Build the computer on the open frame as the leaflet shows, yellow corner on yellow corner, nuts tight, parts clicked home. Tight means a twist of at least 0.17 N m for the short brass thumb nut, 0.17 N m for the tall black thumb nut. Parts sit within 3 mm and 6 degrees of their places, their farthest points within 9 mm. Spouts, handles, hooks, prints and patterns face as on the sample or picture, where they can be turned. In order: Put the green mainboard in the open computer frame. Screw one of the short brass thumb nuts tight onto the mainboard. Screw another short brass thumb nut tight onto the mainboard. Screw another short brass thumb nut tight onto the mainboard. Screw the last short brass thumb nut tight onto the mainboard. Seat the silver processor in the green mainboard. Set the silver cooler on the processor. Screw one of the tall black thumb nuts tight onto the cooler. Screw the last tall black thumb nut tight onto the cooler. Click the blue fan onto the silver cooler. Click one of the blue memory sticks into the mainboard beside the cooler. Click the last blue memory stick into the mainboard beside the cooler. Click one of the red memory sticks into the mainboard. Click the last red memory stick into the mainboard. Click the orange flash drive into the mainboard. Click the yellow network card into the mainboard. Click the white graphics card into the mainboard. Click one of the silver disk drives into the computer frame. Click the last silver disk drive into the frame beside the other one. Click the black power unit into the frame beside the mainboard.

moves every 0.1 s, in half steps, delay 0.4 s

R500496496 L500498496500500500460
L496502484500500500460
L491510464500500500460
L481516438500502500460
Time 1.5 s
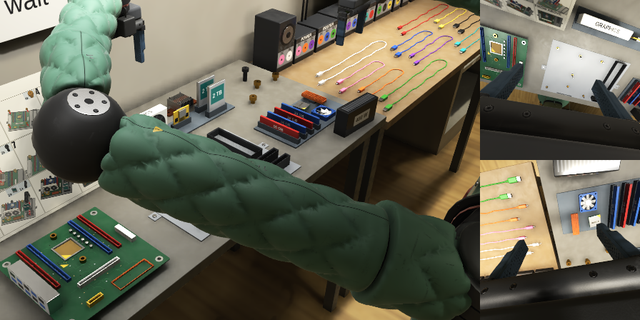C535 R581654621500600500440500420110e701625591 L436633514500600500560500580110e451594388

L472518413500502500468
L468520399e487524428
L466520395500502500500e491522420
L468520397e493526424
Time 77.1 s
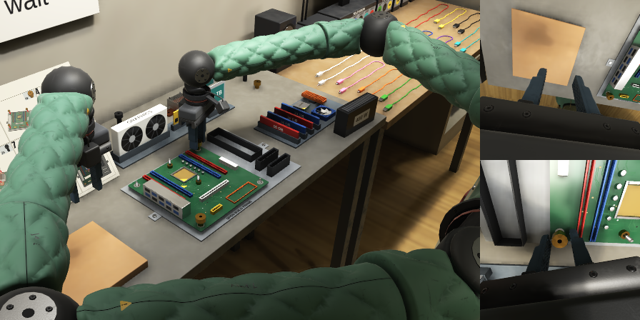C535 R475702549500600500468500405031e595637588 L427669453501600500565499576043e451616328

R502496500500570500500
R502496500500594502500
R502496500500602502500
R502496500500606500500
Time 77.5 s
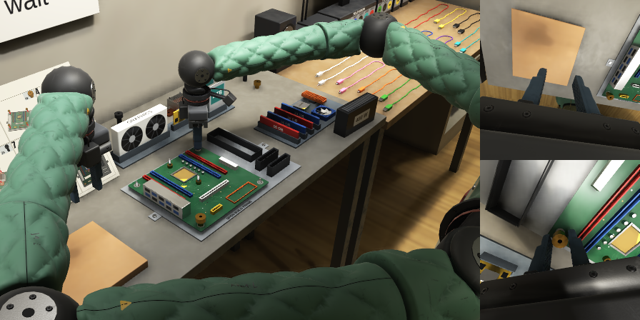C535 R475702549500600500508500400022e595637588 L427669453501600500565500576043e451616328

R502496500500608500500
R502496500500606500500e486504494
R502496500500606500500
R502496500500604500500
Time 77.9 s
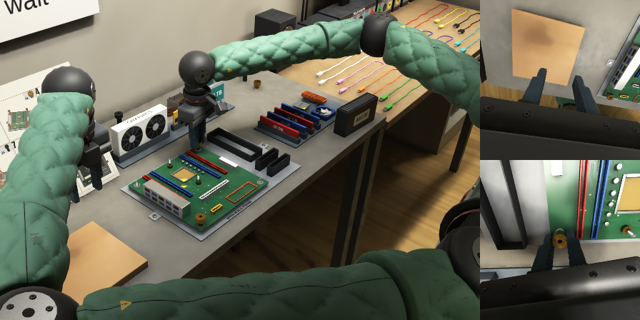C535 R475702549500600500442500419021e595637588 L427669453501600500565500576043e451616328

R502496500500606500500
R502496500500604502500e490502496
R502496500500606502500
R502496500500606500500
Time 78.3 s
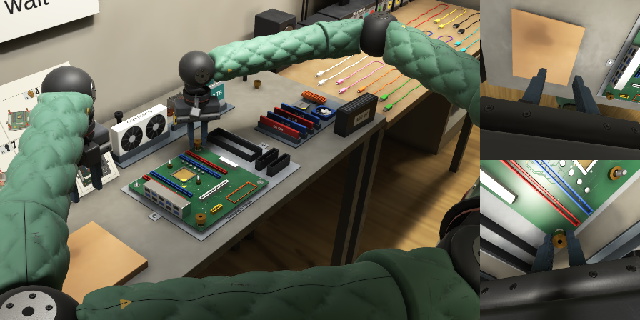C535 R475702549500600500401500487021e595637588 L427669453501600500565500576043e451616328

R502496500500606502500
R502496500500604502500
R502496500500606500500e488502496
R502496500500608502500
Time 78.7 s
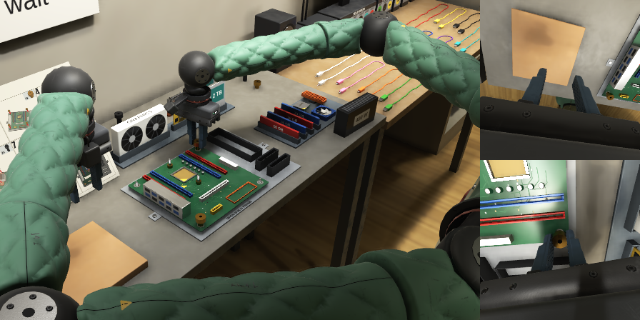C535 R475702549500600500422500563021e595636588 L427669453501600500565499576043e451616328

R502496500500608502500
R502496500500606500500
R502496500500606502500
R502496500500608502500e488504496
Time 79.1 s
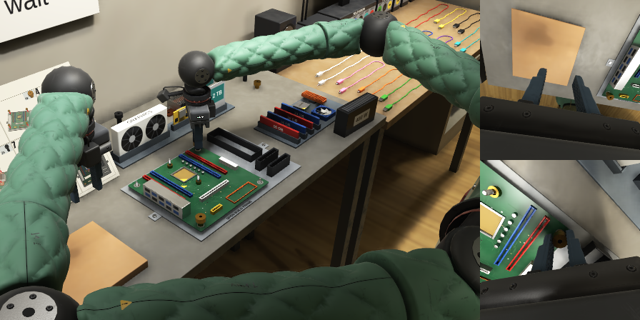C535 R475702549500600500490500599021e595637588 L427669453501600500565500576043e451616328

R502496500500608500500
R502496500500606502500
R502496500500604502500
R502496500500604500500
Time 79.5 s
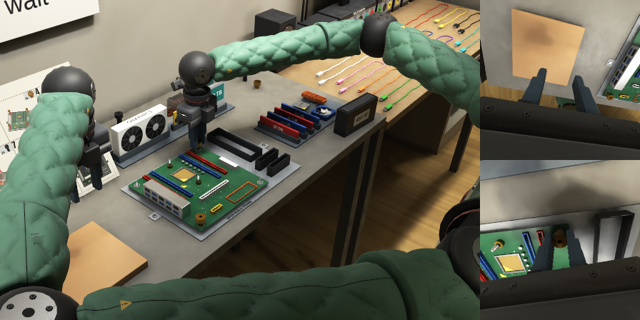C535 R475703549500600500565500576021e595637588 L427669453501600500565500576043e451616328

R502496500500608502500e488502496
R502498500500606502500
R502498500500602500500
R502496500500586500500
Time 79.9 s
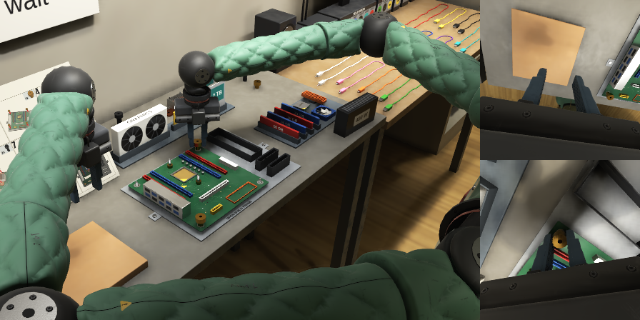C535 R475703549500600500600500505021e595637588 L427669453501600500565499576043e451617328

R502496500500566502500
R502496500500534502500
R502496500500510500500
hold
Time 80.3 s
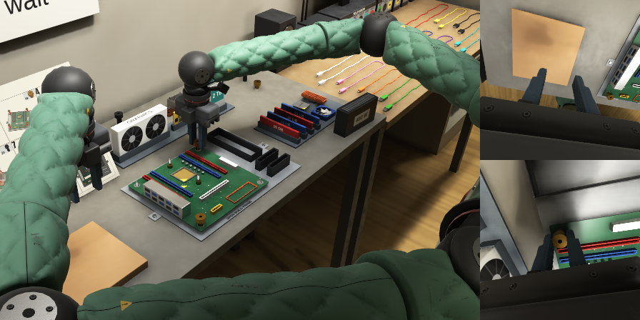C535 R475703549500600500580500440021e595637588 L427669453500600500565499576043e451616328

hold
R502496500500470502510
R502496500500438502500
R502496500500414500500
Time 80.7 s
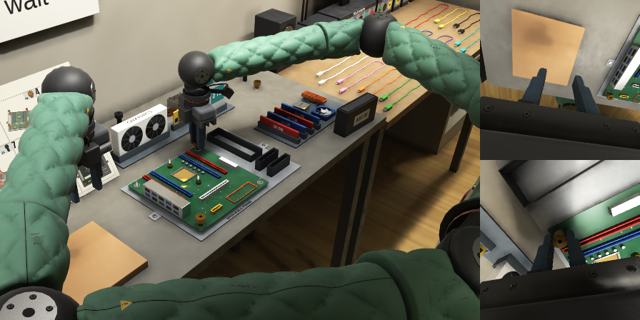C535 R475703549500600500557500418021e595637588 L427669453501600500565500576043e451616328

R502498500500400500500e488500496
R504498500500394500500
R504496500500394500500
R504496500500392502500
